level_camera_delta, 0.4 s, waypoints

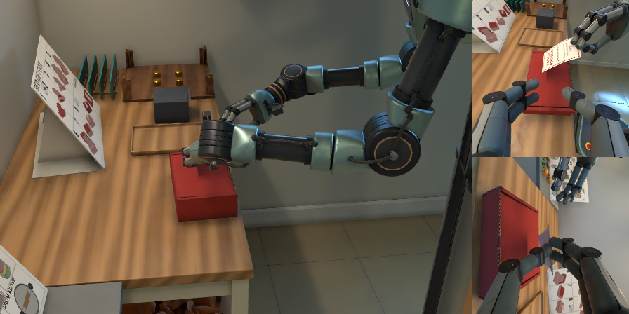R -21 665 1286, -75 34 -56, -37 -93 -7, 0, tips 0 -6 144, 12 6 146, -12 6 146. L -65 661 1146, -13 60 79, 99 0 17, 34, tips 0 26 145, 12 -25 146, -12 -25 147. Base. Camera 834, 0 50 87, 100 0 0

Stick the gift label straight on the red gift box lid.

R471530501492499499500t500517490i500486493m500485493 L484512537500500500501t500500500i500500500m500500500 B500500500
